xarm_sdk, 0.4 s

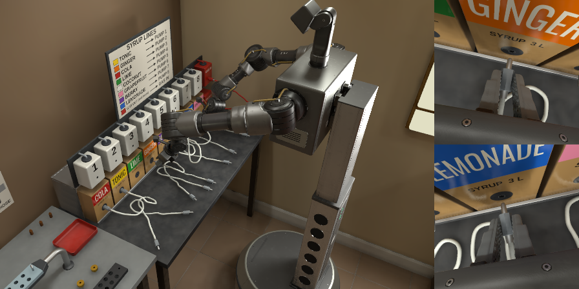R 678 -113 64, 59 5 -81, 8 -100 0, 16. L 650 227 64, 57 5 -82, 9 -100 0, 17. Camera -325 1288 1295, 41 -67 -62, -84 -53 1
right.set_servo_cartesian([677.6, -113.4, 64.3, -180.0, -36.2, 4.6])
right.set_gripper_position(127)
left.set_servo_cartesian([650.0, 227.3, 64.5, 180.0, -34.9, 4.9])
left.set_gripper_position(130)

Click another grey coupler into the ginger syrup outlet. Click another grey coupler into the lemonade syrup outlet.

right.set_servo_cartesian([690.1, -112.1, 62.5, -179.6, -35.6, 3.9])
right.set_gripper_position(0)
left.set_servo_cartesian([662.9, 229.0, 64.4, 179.8, -34.4, 5.0])
left.set_gripper_position(0)
